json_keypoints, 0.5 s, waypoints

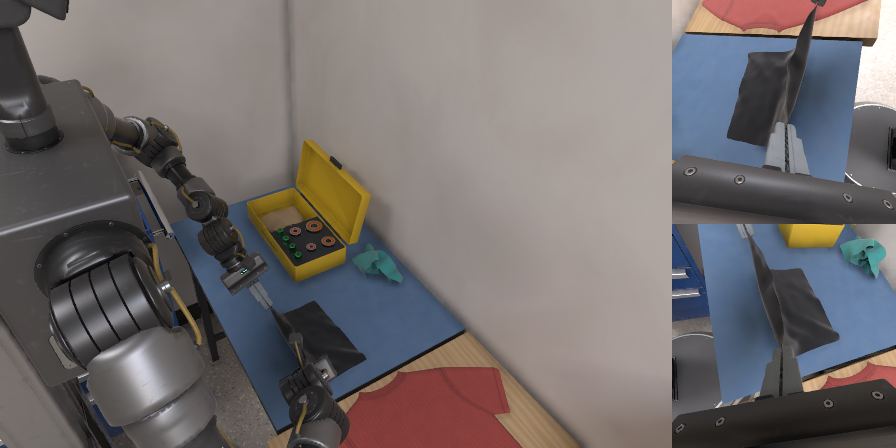R 380 -129 117, 34 58 -74, 94 -12 33, 1. L 382 95 118, 30 -54 -79, -94 -6 -32, 2. Base. Camera 88 -672 1072, 41 64 -65, 85 -52 3
{"right": {"points": [339.8, -199.1, 205.4, 370.5, -128.1, 113.1, 390.0, -130.5, 120.1]}, "left": {"points": [345.9, 159.2, 212.5, 371.9, 94.3, 114.4, 392.4, 95.5, 121.5]}, "base": [0.0, 0.0, 0.000]}

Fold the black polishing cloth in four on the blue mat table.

{"right": {"points": [333.2, -198.8, 199.1, 364.5, -127.9, 106.9, 383.1, -130.2, 113.6]}, "left": {"points": [338.9, 159.5, 206.0, 365.7, 94.6, 108.1, 384.6, 95.7, 114.6]}}
